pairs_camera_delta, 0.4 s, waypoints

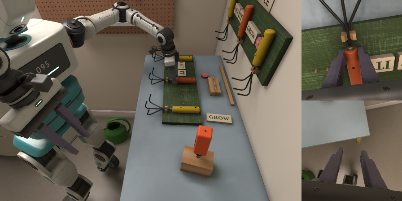R -190 107 482, 38 68 63, -38 74 -56, 40. L 132 -113 1011, 25 69 68, 8 -71 69, 28. Base. Camera 1545, -5 -70 -71

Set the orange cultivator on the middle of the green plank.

R: position x=+0 y=+0 z=+0 | L: grip=+11 | base forward=+0 left=+0 turn_left=+0.0
